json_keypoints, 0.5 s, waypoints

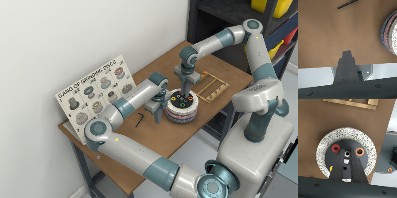R 501 -254 129, 0 0 -100, -100 7 -1, 15. L 490 -11 148, 0 0 -100, 0 -100 0, 0. Base. Camera -75 694 1275, 45 -51 -73, -77 -64 -2
{"right": {"points": [500.6, -253.6, 249.2, 518.5, -255.1, 129.3, 483.9, -252.7, 129.1]}, "left": {"points": [489.6, -10.7, 267.6, 489.5, -20.8, 147.6, 489.6, -0.8, 147.6]}, "base": [0.0, 0.0, 0.000]}

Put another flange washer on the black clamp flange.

{"right": {"points": [500.2, -253.6, 244.2, 510.8, -254.6, 124.3, 490.8, -253.2, 124.2]}, "left": {"points": [489.7, -10.6, 267.6, 489.6, -20.8, 147.6, 489.7, -0.8, 147.5]}, "base": [-0.2, 0.2, 0.000]}
